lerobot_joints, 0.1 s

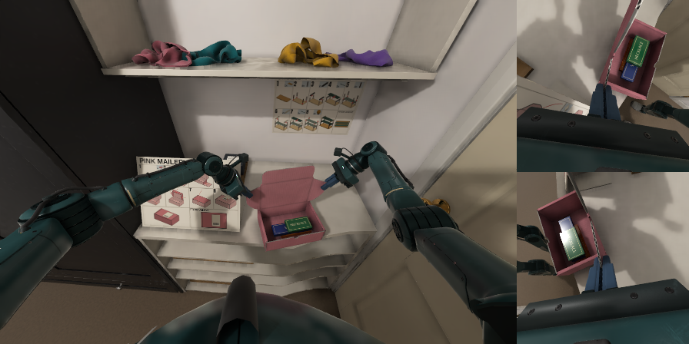R joints 52 26 -11 39 62 -95 -95, 590 -311 927, 7 60 -79, 99 -10 1, 2. L joints 68 22 -81 75 84 -54 -26, 555 -6 943, 16 -52 -84, -96 -29 -1, 2. Torso joints 482. Base. Head -5 40. Camera 114 -7 1420, 76 -6 -64, -8 -100 0
{"right_j1.pos": 52.5, "right_j2.pos": 25.7, "right_j3.pos": -11.0, "right_j4.pos": 38.9, "right_j5.pos": 61.6, "right_j6.pos": -95.4, "right_j7.pos": -95.4, "right_grip.pos": 2, "left_j1.pos": 68.0, "left_j2.pos": 22.2, "left_j3.pos": -81.1, "left_j4.pos": 75.3, "left_j5.pos": 83.7, "left_j6.pos": -54.3, "left_j7.pos": -25.8, "left_grip.pos": 2, "t1.pos": 481.9, "forward.pos": 0.0, "left.pos": 0.0, "turn_left.pos": 0.0, "pan.pos": -4.5, "tilt.pos": 40.0}

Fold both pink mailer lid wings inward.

{"right_j1.pos": 42.4, "right_j2.pos": 27.3, "right_j3.pos": -6.8, "right_j4.pos": 55.4, "right_j5.pos": 62.1, "right_j6.pos": -92.6, "right_j7.pos": -80.7, "right_grip.pos": 0, "left_j1.pos": 67.7, "left_j2.pos": 23.9, "left_j3.pos": -83.2, "left_j4.pos": 82.9, "left_j5.pos": 72.5, "left_j6.pos": -51.6, "left_j7.pos": -4.2, "left_grip.pos": 0, "t1.pos": 482.0, "forward.pos": 0.0, "left.pos": 0.1, "turn_left.pos": 0.0, "pan.pos": -4.5, "tilt.pos": 40.0}
